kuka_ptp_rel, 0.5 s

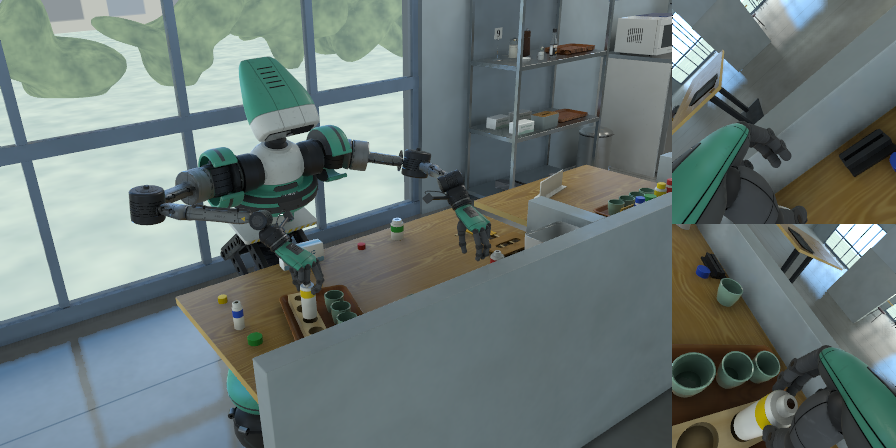R joints 116 66 -105 115 75 -46 26, 558 -179 130, 8 3 -100, 86 50 8, 32, tips 16 19 124, 24 66 126, 6 67 125, -10 43 56, -22 42 51. L joints 82 58 -63 88 60 -61 27, 671 311 125, 8 0 -100, -99 6 -8, 52, tips 15 -13 124, 24 -80 125, 6 -81 125, -10 -40 66, -21 -39 60. Torso joints 162. Base. Camera 1815 -853 913, -78 48 -39, 54 84 -6

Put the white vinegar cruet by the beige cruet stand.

R: GRIP(17.7)
L: PTP_REL {A1 1.24, A2 -0.63, A3 1.58, A4 -9.31, A5 -5.79, A6 -3.70, A7 7.32}
